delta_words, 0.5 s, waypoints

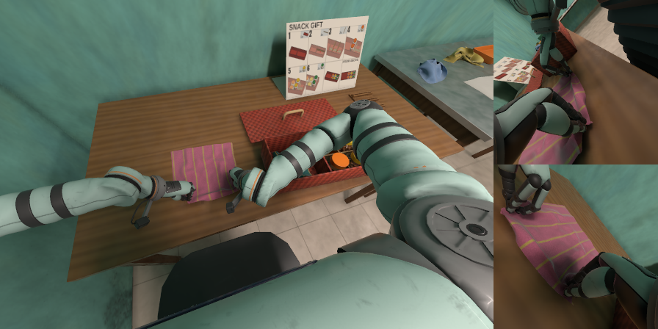R -12 523 228, 0 100 0, -45 0 89, 0, tips 13 33 106, 16 43 106, 2 41 107. L -169 522 179, 0 100 0, -87 0 -49, 0, tips 11 -34 105, 17 -40 105, 3 -42 106. Base. Head -17 52. Camera 542, 4 86 51, 100 -4 0

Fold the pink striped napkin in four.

R right 0 tipaway 0 open 29t500481499i502520500m500522499 L right 0 tipaway 0 open 29t502519499i500477501m501478499 B500500500
